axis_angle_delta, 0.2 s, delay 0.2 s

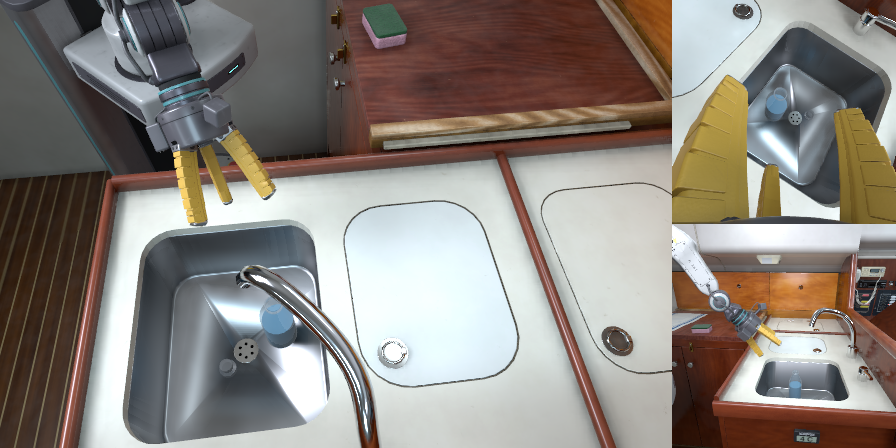R 493 -190 992, 64 -28 -72, -2 -94 34, 85. Camera 825 -386 1526, -32 42 -85, 78 62 1

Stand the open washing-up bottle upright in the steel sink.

done
